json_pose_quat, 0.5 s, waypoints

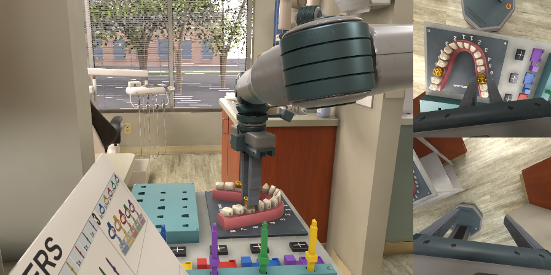R 476 -213 228, 0 0 -100, 0 -100 0, 128. L 487 324 38, 0 -1 -100, -74 68 0, 23. Base. Camera 246 1055 374, 42 -87 -24, -90 -44 0
{"right": {"position": [0.476, -0.213, 0.228], "rotation": [0.000, 1.000, 0.000, -0.001], "gripper": 0.128}, "left": {"position": [0.487, 0.324, 0.038], "rotation": [0.001, 0.402, -0.916, 0.003], "gripper": 0.023}, "base": [0.000, 0.000, 0.000]}

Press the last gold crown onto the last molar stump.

{"right": {"rotation": [0.000, 1.000, 0.000, 0.000]}, "left": {"position": [0.487, 0.324, 0.027], "gripper": 0.017}, "base": [0.000, 0.000, -0.001]}
